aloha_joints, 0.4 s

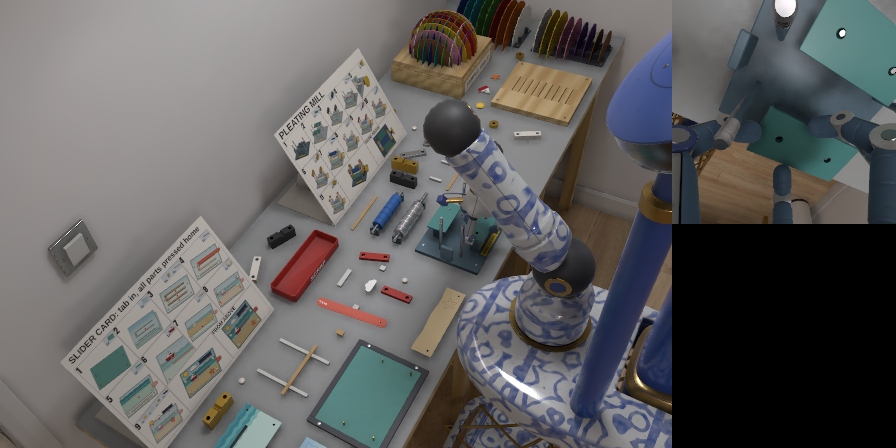R joints -10 39 -58 135 61 37 -7, 307 -216 73, 1 -3 -100, 1 -100 3, 49, tips 0 -31 135, 30 15 138, -30 15 137. Torso joints 579. Base. Camera -65 815 1290, 42 -54 -73, -84 -53 -9
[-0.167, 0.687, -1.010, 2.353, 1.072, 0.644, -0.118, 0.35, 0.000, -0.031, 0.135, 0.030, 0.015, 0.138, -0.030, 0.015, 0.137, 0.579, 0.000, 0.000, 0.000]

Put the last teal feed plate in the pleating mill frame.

[-0.169, 0.695, -0.987, 2.366, 1.110, 0.600, -0.132, 0.24, 0.000, -0.031, 0.135, 0.024, 0.014, 0.136, -0.024, 0.014, 0.135, 0.579, 0.000, 0.000, 0.000]
